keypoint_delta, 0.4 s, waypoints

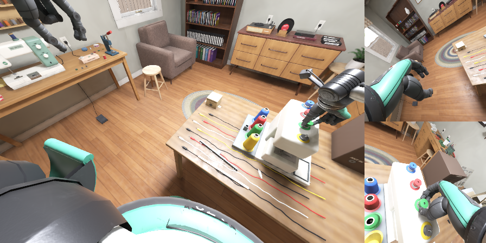R 498 381 306, 0 100 1, 97 0 22, 21, tips 14 28 124, 24 63 125, 6 64 125, -10 41 57, -22 41 52. L -272 96 338, 5 99 13, -34 14 -93, 40, tips 15 -19 125, 24 -74 126, 6 -74 125, -10 -40 66, -21 -40 59. Base. Head 20 48. Camera 643, -1 77 64, 100 2 0

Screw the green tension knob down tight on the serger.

R501500500517500516486500477t503516496i499495498m500494498r499501499l500501499 L501499500498501496501500505t500500500i500499500m500500500r500500500l500500500 B500500500
